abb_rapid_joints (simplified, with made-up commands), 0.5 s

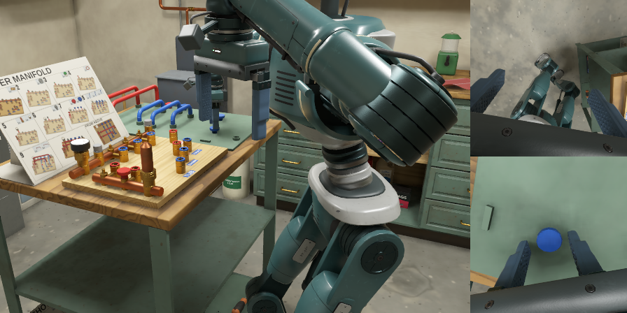R joints 66 111 -91 115 89 -65 -3, 235 -526 906, 0 1 -100, 10 -99 -1, 50. L joints 128 78 -87 128 -57 115 -86, 270 309 1186, 0 1 -100, 58 -82 0, 110. Torso joints 429. Base. Camera 340 953 1399, -11 -92 -39, -99 12 0
T_ROB_R: MoveAbsJ [65.6,111.5,-90.9,114.7,88.7,-64.8,-2.7], v10, fine, tool0;
T_ROB_R: g_MoveTo 50.3;
T_ROB_L: MoveAbsJ [127.8,77.7,-86.6,128.5,-56.5,115.3,-86.2], v10, fine, tool0;
T_ROB_L: g_MoveTo 110.0;
Set_torso [428.7];
Set_base [0.0,0.0,0.0];

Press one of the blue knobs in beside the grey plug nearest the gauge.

T_ROB_R: MoveAbsJ [64.6,110.1,-92.8,113.7,87.7,-62.0,-1.6], v40, fine, tool0;
Set_base [-0.1,0.2,0.0];
